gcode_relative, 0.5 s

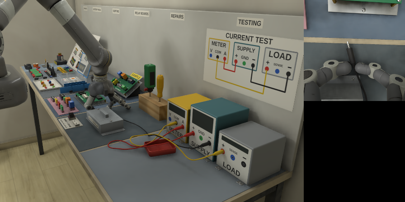R 512 183 4, 6 18 -98, 100 -7 4, 6, tips 0 -18 158, 30 125 157, 0 11 160, -30 125 157. Base. Camera 26 -950 509, 53 77 -35, 83 -56 0

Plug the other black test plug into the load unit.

G91 G1 X0.0 Y0.0 Z0.0 A0.0 B0.0 C0.0 S0.0
M100 (thumb) 0.0 8.5 -5.6
M100 (index) 0.0 -6.9 6.3
M100 (middle) 0.0 -15.7 -9.8
M100 (ring) 0.0 -7.4 6.3
